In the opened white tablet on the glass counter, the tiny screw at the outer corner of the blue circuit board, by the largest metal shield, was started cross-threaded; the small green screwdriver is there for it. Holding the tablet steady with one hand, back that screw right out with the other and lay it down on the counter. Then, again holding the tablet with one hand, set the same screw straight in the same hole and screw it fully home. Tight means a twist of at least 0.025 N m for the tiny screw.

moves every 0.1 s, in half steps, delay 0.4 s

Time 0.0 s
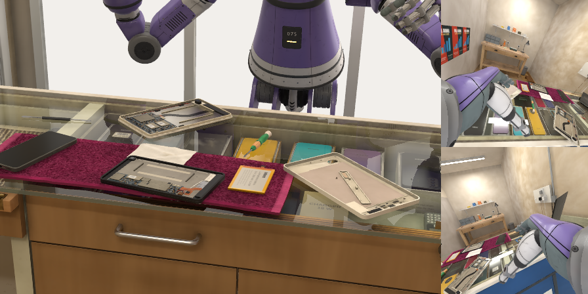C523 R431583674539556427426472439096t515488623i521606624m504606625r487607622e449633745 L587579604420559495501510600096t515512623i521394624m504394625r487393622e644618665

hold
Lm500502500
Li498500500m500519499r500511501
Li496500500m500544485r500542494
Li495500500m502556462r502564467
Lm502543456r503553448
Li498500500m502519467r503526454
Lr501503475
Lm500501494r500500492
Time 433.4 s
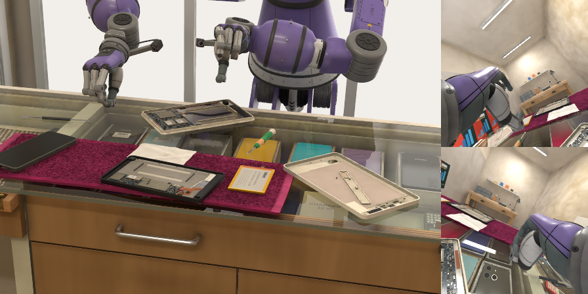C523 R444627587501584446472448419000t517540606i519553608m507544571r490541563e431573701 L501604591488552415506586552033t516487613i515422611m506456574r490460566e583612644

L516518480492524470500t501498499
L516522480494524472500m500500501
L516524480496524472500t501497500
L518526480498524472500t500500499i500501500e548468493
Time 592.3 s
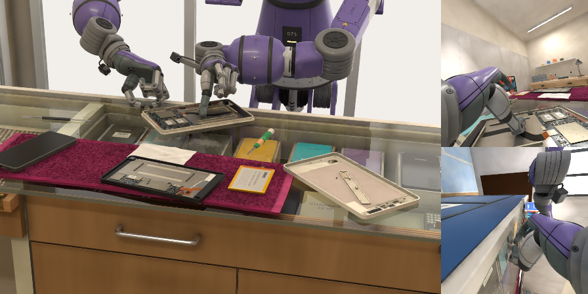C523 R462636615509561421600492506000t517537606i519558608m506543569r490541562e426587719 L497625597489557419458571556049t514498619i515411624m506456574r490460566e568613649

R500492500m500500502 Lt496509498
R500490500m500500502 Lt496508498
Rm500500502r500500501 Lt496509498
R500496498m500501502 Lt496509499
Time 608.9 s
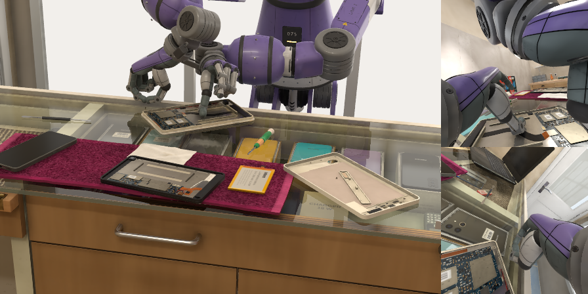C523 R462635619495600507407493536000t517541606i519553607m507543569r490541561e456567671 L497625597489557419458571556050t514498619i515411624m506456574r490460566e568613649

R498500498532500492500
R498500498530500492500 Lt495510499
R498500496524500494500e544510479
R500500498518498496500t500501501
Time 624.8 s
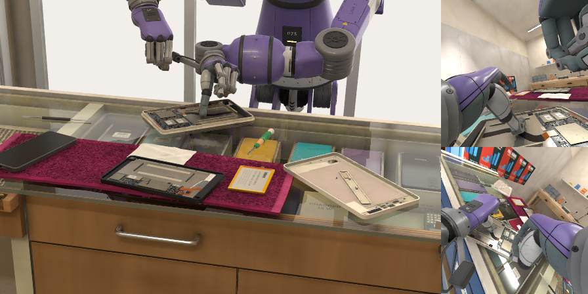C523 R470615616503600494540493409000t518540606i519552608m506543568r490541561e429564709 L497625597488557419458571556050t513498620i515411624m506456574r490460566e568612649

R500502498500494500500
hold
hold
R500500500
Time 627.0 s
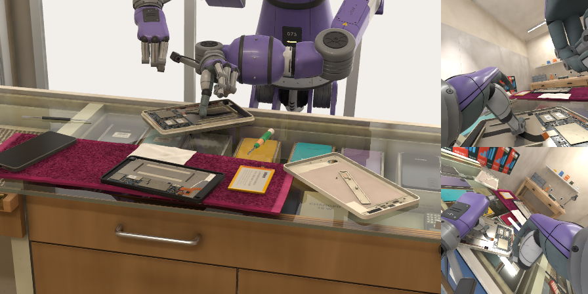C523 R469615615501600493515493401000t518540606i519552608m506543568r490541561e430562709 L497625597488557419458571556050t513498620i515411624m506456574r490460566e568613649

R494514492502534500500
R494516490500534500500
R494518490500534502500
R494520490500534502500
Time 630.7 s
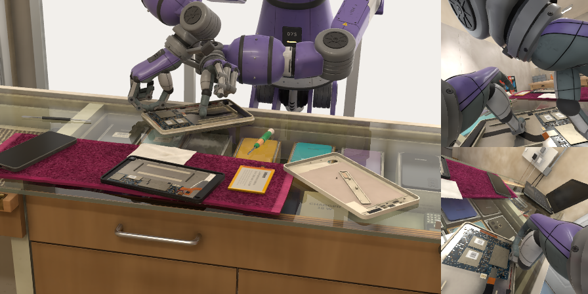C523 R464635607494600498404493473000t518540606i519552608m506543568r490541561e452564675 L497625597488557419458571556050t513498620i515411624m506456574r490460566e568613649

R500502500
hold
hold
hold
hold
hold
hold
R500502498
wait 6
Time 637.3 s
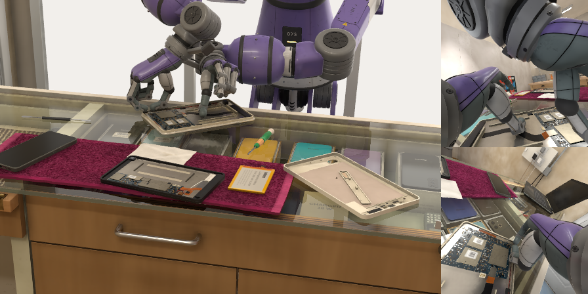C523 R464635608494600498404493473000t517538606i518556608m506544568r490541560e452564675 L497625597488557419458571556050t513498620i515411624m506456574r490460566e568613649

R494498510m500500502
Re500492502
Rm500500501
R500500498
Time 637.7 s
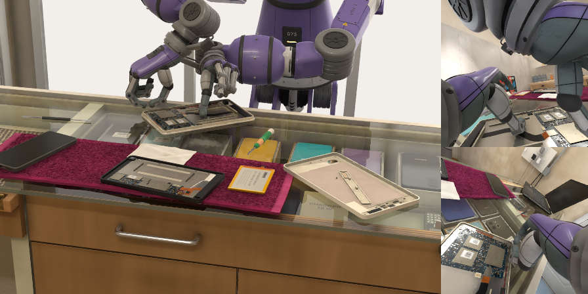C523 R463633609494600498404493473000t517538606i519557608m506543572r490540565e450563676 L497625597488557419458571556050t513498620i515411624m506456574r490460566e568613649

hold
hold
hold
hold
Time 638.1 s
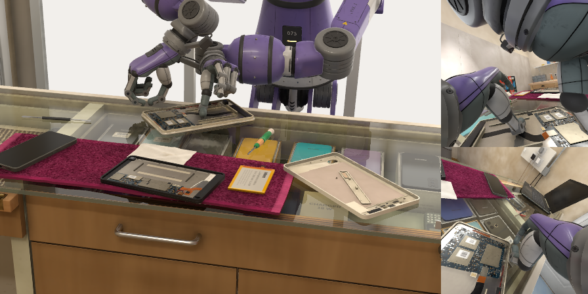C523 R463633610493600498404493473000t517538606i519557608m506543574r490541566e450562677 L497625597488557419458571556050t513499620i515411624m506456574r490460566e568612649

R500498496
R498496494500496500500
R498494488500494500500
R496494486500492500500
R496492484500492500500
R496492484500492500500
R498492486500494500500
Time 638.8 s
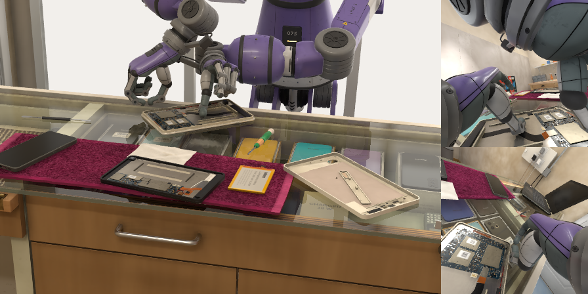C523 R462632609494600498404493471000t517538606i519557608m507543574r490541566e450562677 L497625597488557419458571556050t513499620i515411624m506456574r490460566e568612649

R498494490500496500500
hold
hold
hold
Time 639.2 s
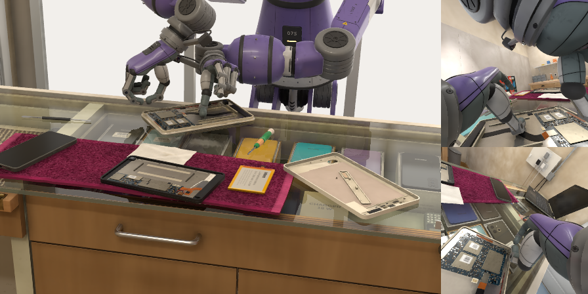C523 R462631606494600498406493466000t517538606i519557608m506543574r490541566e450562677 L497625597488557419458571556050t513498620i515411624m506456574r490460566e568612649

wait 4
R500494498500490500500 L500504500
R500484498502482500500 L500500500
R500474498502474500500 L500490500
R502470498502468498500 L502482500e504486490
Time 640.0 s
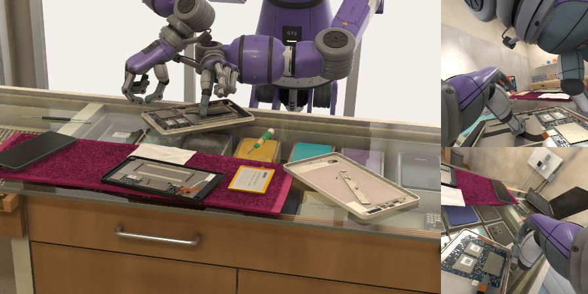C523 R462630606494600497407493465000t517538606i519557608m507543574r490541566e450561677 L497625597488557419458571556050t513498620i515411624m506456574r490460566e568612649

R504466496502462498500 L502480502498506494500t497503499
R504466494500462498500e480482530 L502482502498514488500t504494503
R504466492500464500500 L506482500498520482500t506490504
R506466490502464500500 L510480496496526478500t506488502i500503496
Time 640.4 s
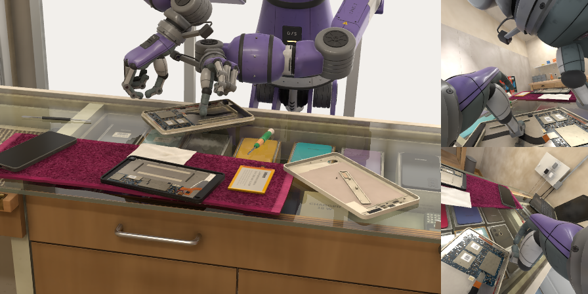C523 R462626605494600498413494452000t517538606i519557608m507543574r490541566e448560680 L497623597489558419458571557057t510505619i515411624m506456574r490460566e568612649

R506468490502464498500 L514482492496528476500t504485493i500509487
R506468490502464498500 L516486488498528476500t502486485i501511484
R504468490502464498500 L516490486498528476500t501489486i501510488
R506466488502462498500 L516492484496528476500t501490491i502510495e562466477
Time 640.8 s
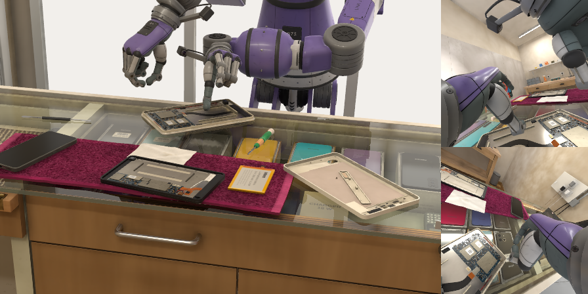C523 R463619604495600497429495430000t517538606i519557608m507543574r490541566e444557686 L498619597486558419472576559052t513500622i515411624m506456574r490460566e572608645

R506468488500462498500 L518496482496530476500t501490497i501509499e562462479
R508470490500464500500 L518496484498528476500t500497499i500502499
R508468488502464500500e498492508 L518498484498528476500t500501500i500501500
R508468488502464498500e500492504 L518500482498528478500t501500500i500501500
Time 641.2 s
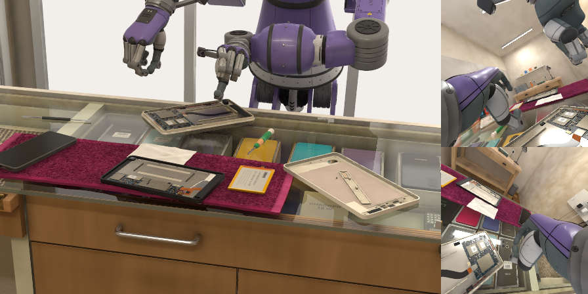C523 R464612602497600498449497414000t517538606i519557608m507543574r490541566e441556690 L501617595480559422498580560029t516484608i516424608m506456574r490460566e584604640

R506468486502464498500e500496502 L518502480498528478500t500498500
R506470488502464498500 L518502482498528476500t500496500
R508472488502464498500 L516502482496528476500t499499500i500502500
R508472488502464500500 L516504480496528476500t500497499i500504499m500500497r500500497
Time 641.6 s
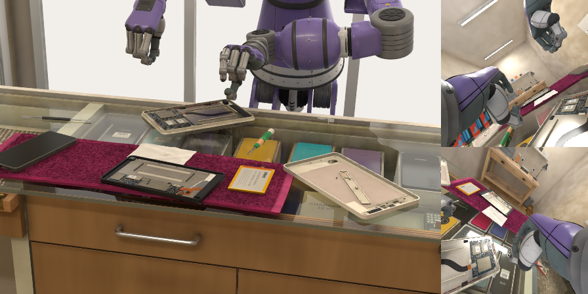C523 R466605599498600498474498403000t517538606i519557608m507543574r490541566e440555692 L505616591475561425524579556021t516479606i517429607m506456574r490460566e597596637

R508476488500470500500 L516504480498528476500t500501500i500501500m500500501r499500500
R506482490500478500500 L518506480498528476500t501499500i500499500m500500501r500500501
R502490496500488500500 L516506480498528478500e526460502
L516506478498528478500
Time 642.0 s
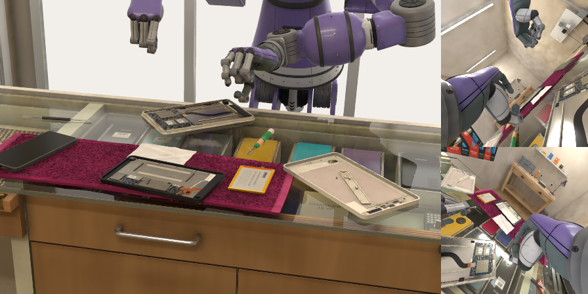C523 R467599596500600500501500400000t517538606i519557608m507543574r490541566e440555692 L508617587471564429548574547017t517476606i517432607m506456574r490460566e607589636

L516506478498528476500
L516508478498528476500
L514510478498530476500
L514508478498530476500
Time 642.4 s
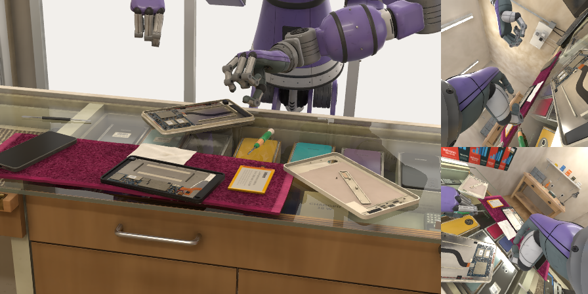C523 R468596595500600500515500401000t517538606i519557608m507543574r490541566e441556690 L511618583468567433568565533016t517475606i517432607m506456574r490460566e614582637

L512510478498528476500
L512510478496528476500
L512512480498528476500
L512512478498528476500
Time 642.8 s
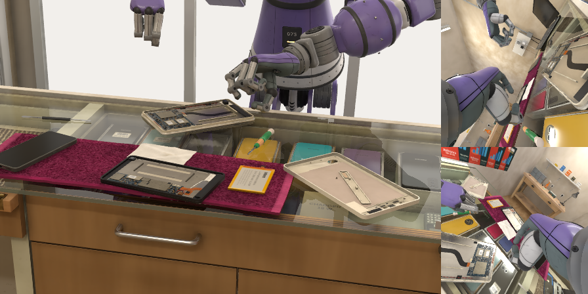C523 R468596595500600500514500401000t517538606i519557608m507543574r490541566e441556690 L514620579467572439584552516016t517475606i517432607m506456574r490460566e617575637

L510514478498528476500
L510518478496528474500
L510518480496526476500
L508518480498526476500
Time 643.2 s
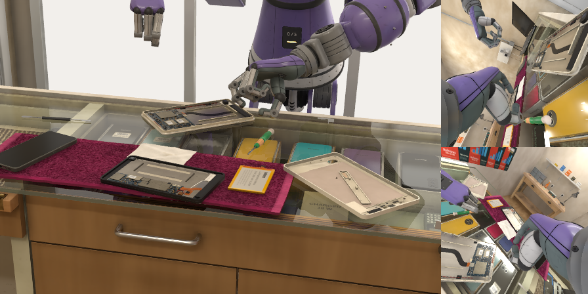C523 R468596595500600500514500401000t517538606i519557608m507543574r490541566e441556690 L517623574468576444593537497016t517475606i517432607m506456574r490460566e614569637

L506522482498528476500
L504522486498526476500
L502520490498522480500
L500514492498518484500
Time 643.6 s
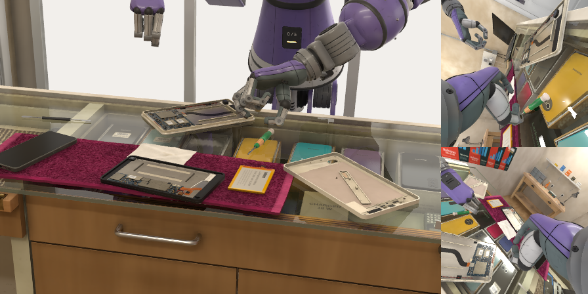C523 R468596595500600500514500401000t517538606i519557608m507543574r490541566e441556690 L519626570470580448595520477016t517475606i517432607m506456574r490460566e606567636

hold
hold
hold
L500500500
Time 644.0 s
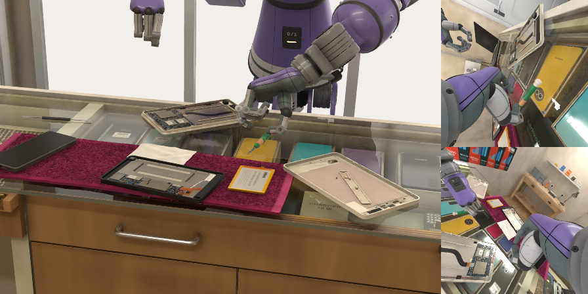C523 R468596595500600500514500401000t517538606i519557608m507543574r490541566e441556690 L520630567474583452591505460016t517475606i517432607m506456574r490460566e596570635

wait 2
Rt500499501i500501502m500500501
Rt500491509i498511511m499501510
Rt500475517i499527517m498514534
Rt499459517i502541514m497541548
Rt500462509i506537505m500560539
Rt498474500i506519499m501543519
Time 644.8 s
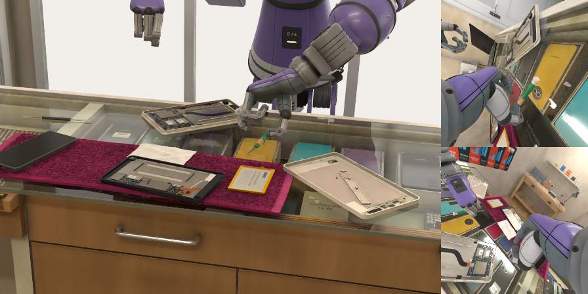C523 R468596595500600500514500401000t517538606i519557609m507543574r490541566e441556690 L520631567475584452591503458016t517475606i517432607m506456574r490460566e593571635

Rt498488497i504508498m502525502
Rt498494498m501511499
hold
hold
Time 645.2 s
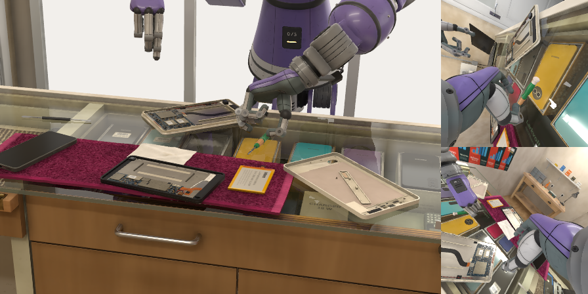C523 R468596595500600500514500401073t517500626i520598626m504578623r490541566e441556690 L520631567475584452591503458016t517475606i517432607m506456574r490460566e593571635

L502512500
L502524498
L502526498
L500520500
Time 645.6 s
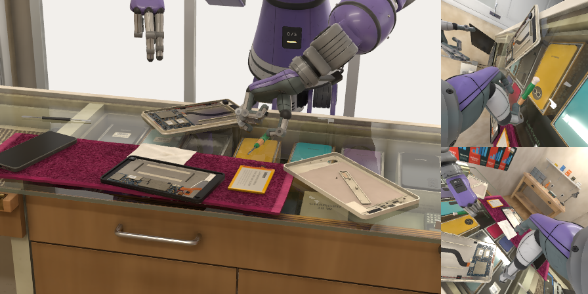C523 R468596595500600500514500401096t515488623i523605624m506605625r490541566e441556690 L520631567475584452591503458016t517475606i517432607m506456574r490460566e593571635

L500512500
L500508500
L500504500
hold
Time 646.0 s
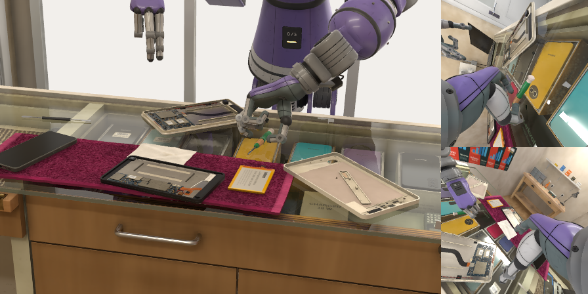C523 R468596595500600500514500401096t515488623i523606624m506606625r490541566e441556690 L520635567475584452591503458016t517475606i517432607m506456574r490460566e593574635

hold
hold
Lt500495500i500505500
hold
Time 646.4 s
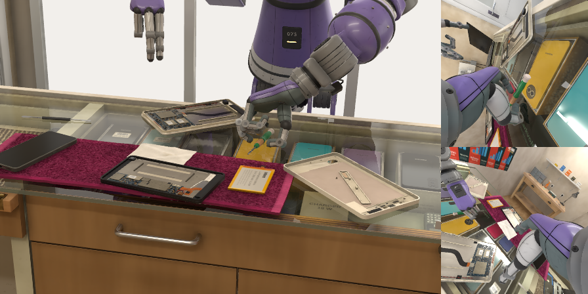C523 R468596595500600500514500401096t515488623i523606624m506606625r490541566e441556690 L521636567475584452591503458016t517475606i517432607m506456574r490460566e593575635

hold
Li501505500
Li501505500
Lt501499500
Lt500497500i500505500
Lt500496500i500504500
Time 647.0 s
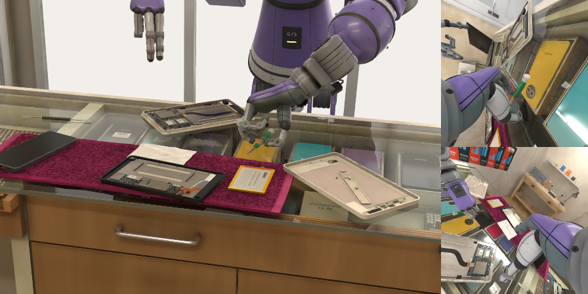C523 R468596595500600500514500401096t515488623i523606624m506606625r490541566e441556690 L521637567475584452591503458009t517470606i518436608m506456574r490460566e593575635

Lt500496500i500504500
Lt501500500i500500501
Lt501498499i501503499m500500499r500500499
Lt501495497i501505497m500500497r500500497
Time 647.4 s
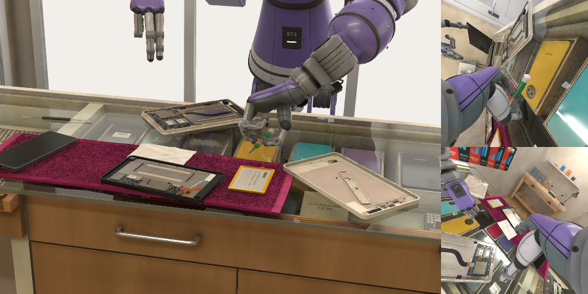C523 R468596595500600500514500401096t515488623i523606624m506606625r490541566e441556690 L520636567475584452591503458004t517468606i518442608m506456574r490460566e593575635

Lt501493497i501507496
Lm500500497r500500497
Li501507497m500500497r500500497
Lt500496498i501505498m500500497r500500497
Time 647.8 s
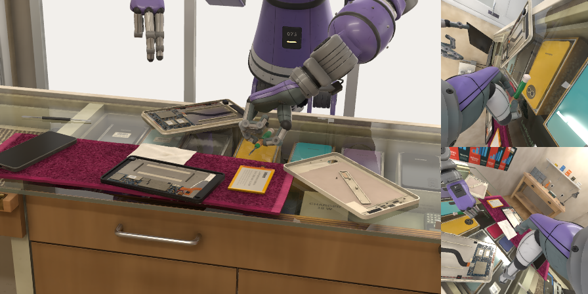C523 R468596595500600500514500401096t515488623i523606624m506606625r490541566e441556690 L521636567475584452591503458002t518467606i519443608m506456574r490460566e593575635

Lt500497499i501504499m500500497r500500497
Li501504498m500500497r500500497
Lt500496498i501505497m500500497
Lt501495498i501506497m500500497r500499498
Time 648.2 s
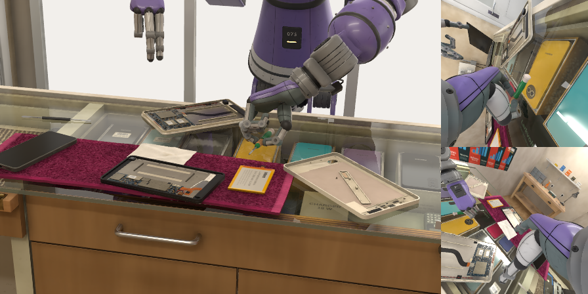C523 R468596595500600500514500401096t515488623i523606624m506606625r490541566e441556690 L521636567475584452591503458001t518466606i519443608m507456570r490460562e593575635

Lt501494497i501507496m500500497r500499498
Lt500493497i501508496
Lt501493496m500499498r500499499
Lr499499499
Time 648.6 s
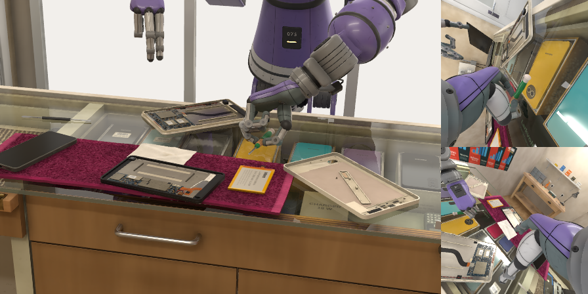C523 R468596595500600500514500401096t515488623i523606624m506606625r490541566e441556690 L521636567475584452591503458001t518466606i519443608m507456566r490459558e593575635

hold
R502500498t500509501i500497501m501496500 Lr500499499
R506494498t500514501i500491501m501490500 L500498500
R512490496t500516501i500488501m500487500 L500494500
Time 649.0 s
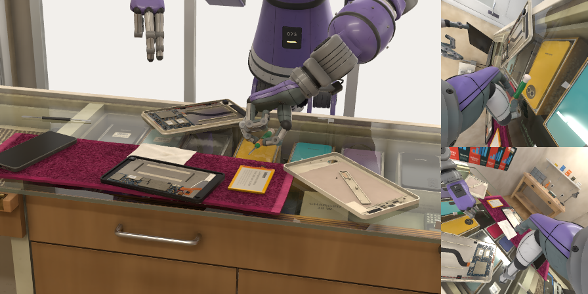C523 R468596595500600500514500401096t515488623i523606624m506606625r490541566e441556690 L521636567475584452591503458002t517466606i518443608m507455563r490458556e593575635

R520490494t500514500i500488500m500487500e510486494 L500486500t500494497i501507496
R526492492t500514500i500489499m500487500 L500482500t500497499i501504498
R530492492t500513500i500489500m500488500 L500484498506494504500m500500501r500500501
R530494492t500513500i500488500m500488500 L500488498512490508500
R530496490t500511500i500487500m500488500 L500486498520484512500m500500502r500501502
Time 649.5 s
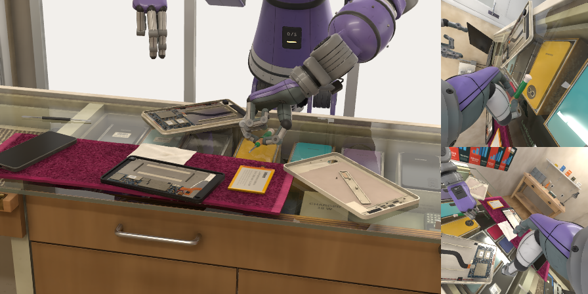C523 R470594594500600500514500401078t515502624i523595626m506595625r490541566e442555689 L521636567475584452591503458002t518466606i519444608m507455563r490457556e593574635

R530496490t500509500i500488500m500488500 L502484498524480514500
R530496492t500508500i500488500m500488500 L502484498526478516500
R532496492t500499500i500499500m500499500 L502484498526478516500
R532498492t501503499i500498499m500499499r500500498 L502484498526478516500
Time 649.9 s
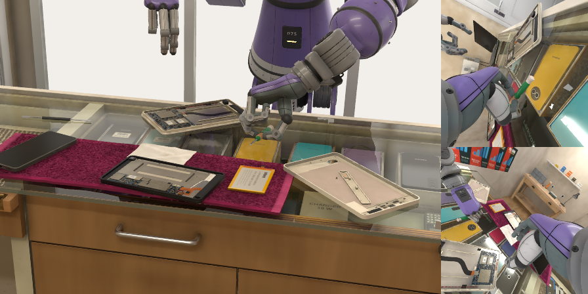C523 R476593593500600500514500401048t515518624i523581625m506580625r490541566e445553686 L520633567474586456592509463002t518466606i519444608m507455564r490457556e593573635

R530498492t500501500i500496500m500496500r500499500 L502484498524478516500
R530498490i500496500m500496500 L502484500526476516500
R530498490t500502501i500497501m500497501r500500501e520488486 L504484500526476516500
R532498492t500501500 L504484500526478518500
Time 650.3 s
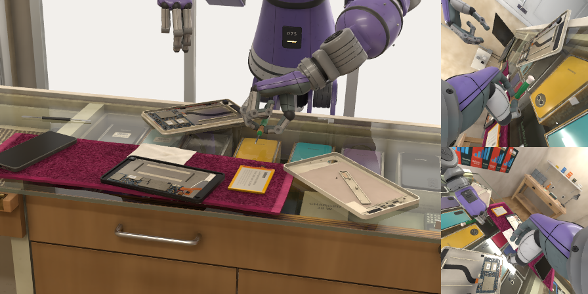C523 R483592591500600500514500401031t515524624i523571625m506570625r490541566e448552683 L521629567470590468595524481002t518466606i519444608m507455565r490458558e594574635

R532498492t500505499i500498499m500498499r500501498 L504486502526478518500
R530500492t500501500i500498500m500499500r500500501 L504486502524478516500
R530500492t500505499i500497499m500497499r500500499 L504486502524478516500
R530498492t500498501i500501501m500501501r500500501 L504484502526478516500
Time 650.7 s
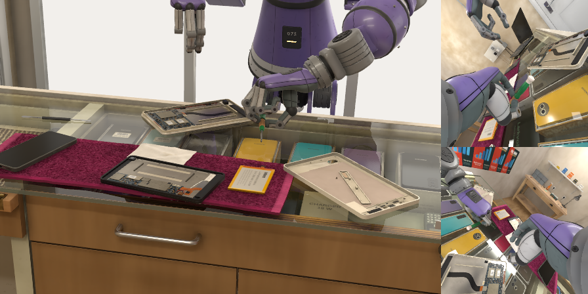C523 R489592589500600500514500401026t515527624i523567626m506567625r490540566e451551680 L521626567464591479593537503002t518466606i519444608m507455565r490458558e598573635

R532498490t500503500i500499500m500498500 L504486502526478516500
R530500490t500498500i500501500m500500501 L506486502526478516500
R532500490t500499500 L506488504526478516500
R530500492m500501500 L506488504526478516500
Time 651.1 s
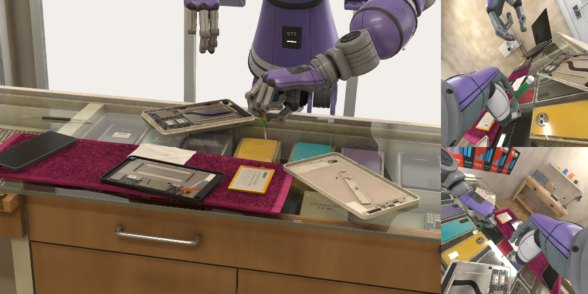C523 R495592587500600500514500401020t515530624i523564625m506565625r490540565e455549677 L522623568456589490586545525002t517466606i519444608m507455565r490458558e602573635

R530500492 L506488506526478516500
R530500492e524490488 L508488506526478516500
R532500492 L508488508526478516500
R532500490 L508490508526478516500
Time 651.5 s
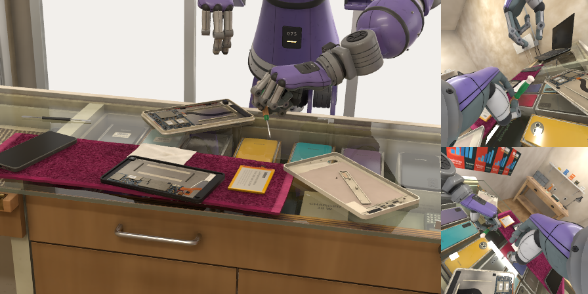C523 R502591585500600500514500401021t515529624i523565625m506565626r490541566e459549674 L522620569447585499575547547002t517466606i519444608m507455565r490458558e607571636

R530502492 L506490508524478516500
R530502490 L506492510526478518500
R530500492 L510494510526478516500
R532502492 L510498512526478516500
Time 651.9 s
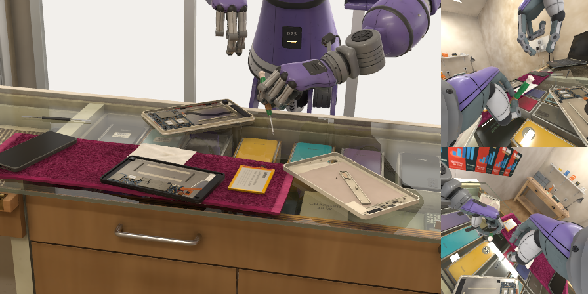C523 R508591583500600500514500401022t515529624i523565625m506566625r490541566e464548672 L523617571437578505560544567002t517466606i519444608m507455565r490458558e613570637

R530502492 L510498512524478516500
R530502490 L508504512524478516500m500501500
R532502490 L508508512526478516500
R532504492 L508512510526478516500
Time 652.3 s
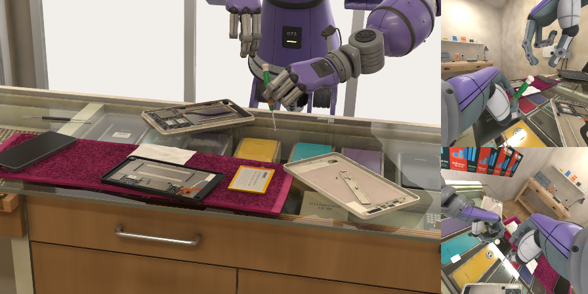C523 R515592581500600500514500401022t515529624i523565625m506566625r490541566e469548669 L525615573428569507543536583002t517466606i519444608m507455565r490458558e619570638

R530506492 L506514508526478516500
R528506492 L504516506526478516500
R528508492e526498492 L504518504524478516500
R522508494 L502514502520482514500
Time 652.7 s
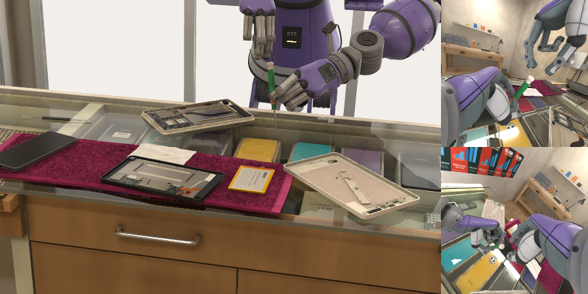C523 R521592579500600500514500401022t515529624i523565625m506566625r490541566e474548666 L526616575419558507525523594001t517466606i519444608m507456565r490458558e625573640

R514508496 L502510500514488510500
R506506498 L498504502508494504500
hold
L500500500
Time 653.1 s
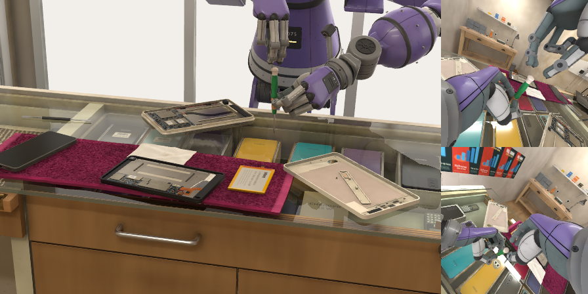C523 R527594578500600500514500401022t515529624i523565625m506566625r490541566e479549664 L527619576412548503507508599001t517466606i519444608m507456565r490458558e629580642

hold
hold
hold
R500504500 L500504500502500500500
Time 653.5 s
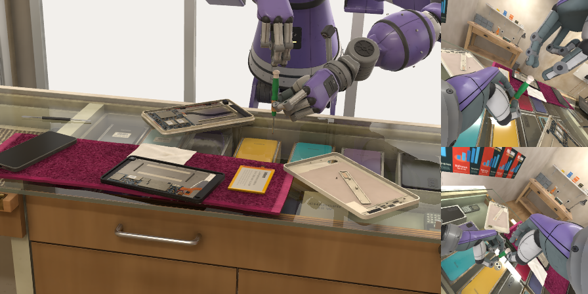C523 R529595577500600500514500401022t515529624i523565625m506566625r490541566e481549663 L527620576411545501503503600001t517466606i519444608m507456565r490458558e630583642

R500510500 L500508500504500500500
R500522500 L500510500506500500500
R500528500 L500510500
R500538500
R500542500
R500544500
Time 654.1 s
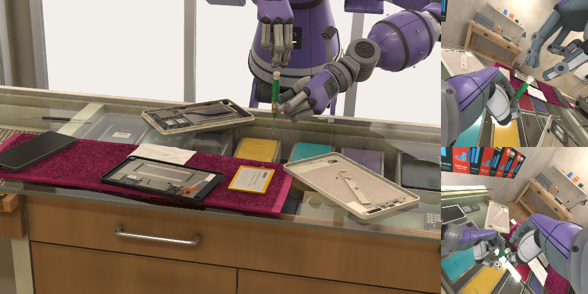C523 R529596577500600500514500401022t515529624i523565625m506566625r490541566e481550663 L527620576411545502503501600001t517466606i519444608m507456565r490458558e629583642

R500538500
R500530500
R500520500
R500514500e502498500
